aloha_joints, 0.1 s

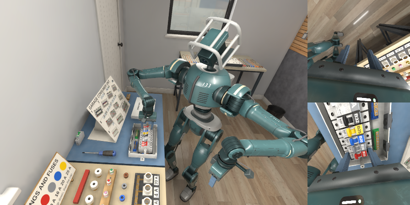R joints 76 44 -92 120 -105 85 27, 365 -143 74, 0 0 -100, 76 -65 0, 54. L joints 99 77 -94 111 -87 94 -57, 395 376 196, 0 0 -100, 100 -1 0, 54. Torso joints 448. Base. Camera 871 474 847, -54 -61 -58, -77 63 6
[1.725, 1.349, -1.645, 1.945, -1.511, 1.633, -0.988, 0.49, 1.321, 0.763, -1.606, 2.096, -1.830, 1.487, 0.479, 0.49, 0.448, 0.000, 0.000, 0.000]

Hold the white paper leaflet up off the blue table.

[1.725, 1.349, -1.645, 1.945, -1.511, 1.633, -0.989, 0.49, 1.325, 0.763, -1.603, 2.097, -1.825, 1.491, 0.480, 0.54, 0.448, 0.000, 0.000, 0.000]
